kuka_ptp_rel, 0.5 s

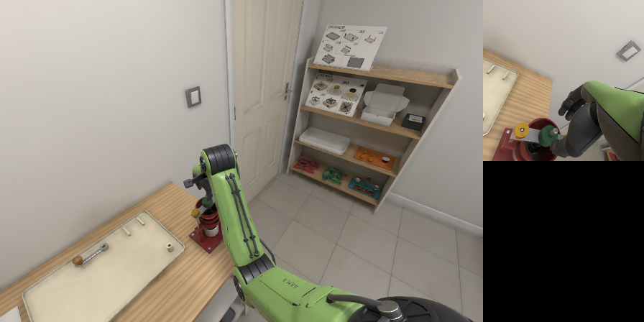R joints 35 -1 107 -104 -6, 593 -146 1106, 2 -4 -100, 100 9 2, 43, tips 15 18 125, 24 76 125, 7 76 125, -10 40 66. Torso joints 812. Base. Camera 127 -40 1581, 71 -36 -61, -46 -89 0

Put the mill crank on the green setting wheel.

PTP_REL {A1 0.04, A2 -0.13, A3 -0.13, A4 0.06, A5 -0.03}
GRIP(43.1)
SET_base({forward 0.0, left 0.0, turn_left 2.66})
